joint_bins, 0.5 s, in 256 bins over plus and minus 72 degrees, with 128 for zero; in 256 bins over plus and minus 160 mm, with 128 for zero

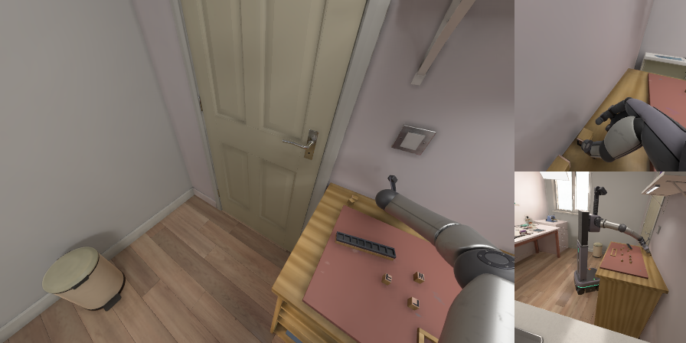R joints 93 57 57 60 -132 -67 161, 569 -564 886, 57 -35 -74, -52 -86 1, 19, tips 13 18 104, 13 61 105, 5 37 62, -8 34 55. Torso joints 761. Base. Head 0 40. Camera 135 -3 1443, 76 0 -64, 0 -100 0

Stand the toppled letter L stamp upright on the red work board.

121 121 128 114 133 134 127 0 128 134 126 129 121 126 128 128 125 128 128 125 128 128 128 128 128 128
